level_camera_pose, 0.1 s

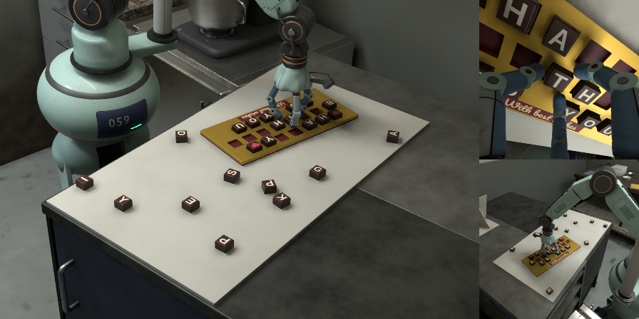R 159 1004 1666, 1 100 1, -78 1 -62, 41, tips 0 -28 147, 24 14 146, -25 15 146. Base. Camera 1962, 2 56 83, 100 -3 0
R540751666501600501422501438041t500500500i500500500m500500500 B500500500

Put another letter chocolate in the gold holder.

R540748666501600501422501438041t500499500m500499500
